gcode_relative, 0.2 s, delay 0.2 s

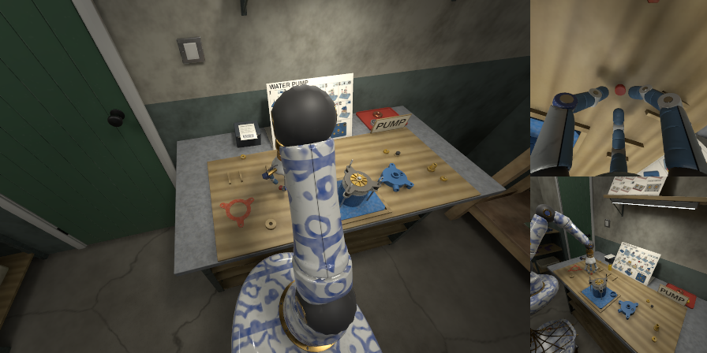R 493 -68 51, 1 0 -100, 100 -5 1, 34, tips 0 -25 146, 22 12 146, -22 13 146. Base. Camera 14 131 704, 62 -17 -77, -26 -97 0

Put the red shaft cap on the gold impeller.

G91 G1 X1.3 Y0.6 Z-10.3 A0.0 B0.0 C-0.3 S34.7
